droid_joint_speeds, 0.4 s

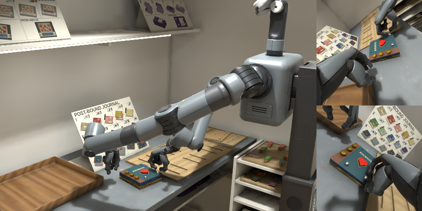R joints 67 7 -107 82 28 -77 125, 478 132 50, 4 0 -100, 98 -18 4, 3, tips 17 32 108, 25 59 109, 6 44 74, -13 40 66. L joints 44 47 -54 35 -62 69 77, 606 310 88, -1 0 -100, -18 98 0, 29, tips 17 -24 124, 26 -70 125, 6 -70 124, -13 -40 67. Torso joints 778. Base. Camera -353 1505 806, 50 -82 -27, -85 -53 3

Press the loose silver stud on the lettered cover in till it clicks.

[-0.02, -0.02, -0.01, -0.04, -0.01, 0.02, 0.00, 1.00, 0.001, 0.010, 0.000, -0.002, -0.017, 0.000, 0.000, 0.000, 0.000, 0.000, 0.000, 0.000, 0.00, 0.00, 0.00, 0.00, 0.00, 0.00, 0.00, 0.69, 0.000, 0.000, 0.000, 0.000, 0.000, 0.000, 0.000, 0.000, 0.000, 0.000, 0.000, 0.000, 0.000, 0.000, 0.000, 0.000]
